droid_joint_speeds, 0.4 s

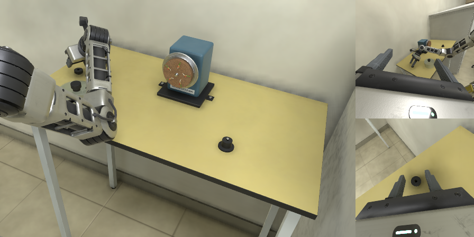R joints 35 17 -17 85 48 -74 151, 597 -131 897, 51 52 -69, 72 -69 1, 52. L joints 32 31 26 132 -74 87 -34, 347 189 1221, 40 -91 -7, -84 -33 -43, 110. Torso joints 404. Camera -350 -518 1436, 79 3 -61, 9 -99 7

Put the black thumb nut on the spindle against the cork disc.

[-0.07, -0.01, 0.01, -0.04, 0.01, 0.08, -0.06, 0.53, 0.00, 0.00, 0.00, 0.00, 0.00, 0.00, 0.00, 0.00, 0.000]
